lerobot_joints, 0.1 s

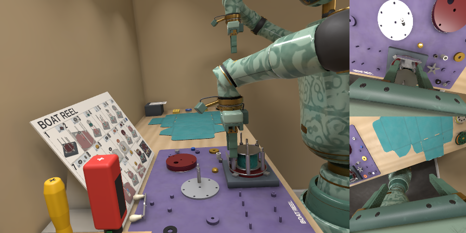R joints 143 52 -97 112 -104 133 -166, 391 -238 371, 0 0 -100, 0 -100 0, 110. L joints 108 61 -108 121 116 -94 94, 430 273 93, 0 0 -100, 10 -99 0, 44. Torso joints 267. Base. Camera 446 907 358, 21 -95 -24, -98 -19 -10
{"right_j1.pos": 143.4, "right_j2.pos": 52.2, "right_j3.pos": -96.5, "right_j4.pos": 111.9, "right_j5.pos": -103.9, "right_j6.pos": 133.0, "right_j7.pos": -166.0, "right_grip.pos": 100, "left_j1.pos": 108.4, "left_j2.pos": 61.0, "left_j3.pos": -107.9, "left_j4.pos": 120.9, "left_j5.pos": 115.7, "left_j6.pos": -93.9, "left_j7.pos": 93.8, "left_grip.pos": 40, "t1.pos": 266.5, "forward.pos": 0.0, "left.pos": 0.0, "turn_left.pos": 0.0}

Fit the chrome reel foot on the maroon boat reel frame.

{"right_j1.pos": 143.4, "right_j2.pos": 52.2, "right_j3.pos": -96.6, "right_j4.pos": 111.9, "right_j5.pos": -103.9, "right_j6.pos": 133.0, "right_j7.pos": -166.1, "right_grip.pos": 100, "left_j1.pos": 108.3, "left_j2.pos": 61.0, "left_j3.pos": -108.0, "left_j4.pos": 120.9, "left_j5.pos": 115.6, "left_j6.pos": -93.8, "left_j7.pos": 93.5, "left_grip.pos": 54, "t1.pos": 266.5, "forward.pos": 0.0, "left.pos": -0.1, "turn_left.pos": 0.0}
